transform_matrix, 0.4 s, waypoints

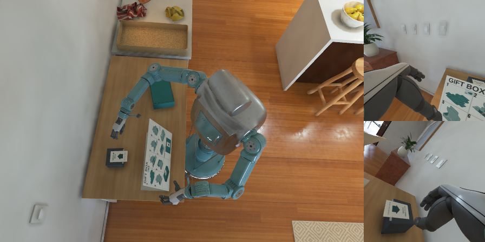R 581 -329 213, 33 16 -93, 86 36 36, 30, tips 15 24 124, 21 69 125, 4 69 125. L 529 148 325, 9 -60 -80, -98 -19 3, 93, tips 15 7 124, 21 -101 126, 4 -101 125. Base. Camera 609 251 1544, -29 -29 -91, -80 60 6
right matrix: -0.390 0.861 0.327 0.581 0.921 0.358 0.157 -0.329 0.018 0.362 -0.932 0.213; gripper: 0.030; thumb: 0.015 0.024 0.124; index: 0.021 0.069 0.125; middle: 0.004 0.069 0.125
left matrix: 0.167 -0.982 0.093 0.529 -0.779 -0.189 -0.597 0.148 0.604 0.027 -0.797 0.325; gripper: 0.093; thumb: 0.015 0.007 0.124; index: 0.021 -0.101 0.126; middle: 0.004 -0.101 0.125
base: 0.000 0.000 0.000

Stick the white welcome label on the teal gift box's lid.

right matrix: -0.390 0.860 0.329 0.581 0.921 0.357 0.158 -0.330 0.019 0.365 -0.931 0.213; index: 0.021 0.070 0.125
left matrix: 0.167 -0.981 0.094 0.528 -0.781 -0.190 -0.595 0.146 0.602 0.026 -0.798 0.325; thumb: 0.014 0.007 0.124
base: 0.023 0.031 0.053
